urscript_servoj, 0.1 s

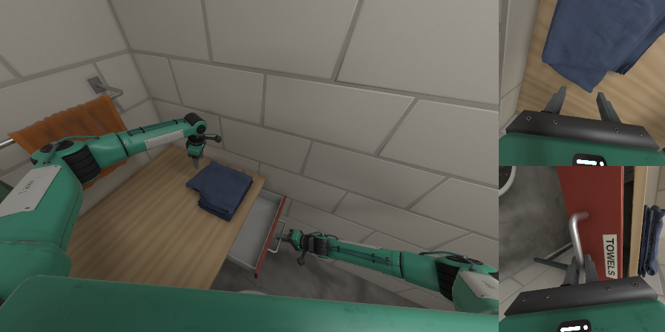R joints 34 43 -93 85 5 10 -56, 458 -117 709, 32 79 -53, 19 49 85, 12. L joints 77 37 -89 77 75 -86 -51, 690 289 980, 0 15 -99, -100 3 0, 60. Torso joints 763. Base. Camera 137 6 1554, 68 5 -73, 7 -100 0
servoj([0.5964, 0.7583, -1.6184, 1.4826, 0.0900, 0.1832, -0.9822]) # right
rq_move(228) # right
servoj([1.3501, 0.6530, -1.5606, 1.3394, 1.3098, -1.5019, -0.8893]) # left
rq_move(115) # left
set_torso([0.763])
set_base([0.000, 0.000, 0.0000])

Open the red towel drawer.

servoj([0.5920, 0.7777, -1.6187, 1.4935, 0.0891, 0.1915, -0.9818]) # right
rq_move(255) # right
servoj([1.3502, 0.6535, -1.5607, 1.3415, 1.3093, -1.5021, -0.8877]) # left
rq_move(114) # left
set_base([0.000, 0.000, 0.0005])
